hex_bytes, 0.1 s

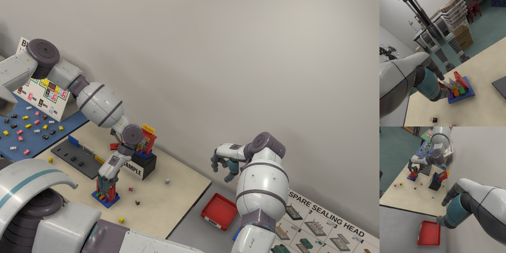R 281 945 840, 0 100 1, -67 0 74, 21, tips 21 29 153, 22 87 155, 9 54 93. L -140 1183 906, 2 100 -9, 51 7 86, 17, tips 22 -32 153, 23 -84 155, 9 -55 91. Base. Camera 1274, 11 66 75, 99 -17 0

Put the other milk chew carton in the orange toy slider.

800800800800800800D388008008008008008008008008008107F971B7FB7FE7E4DCD800800800800800800800800800800800800
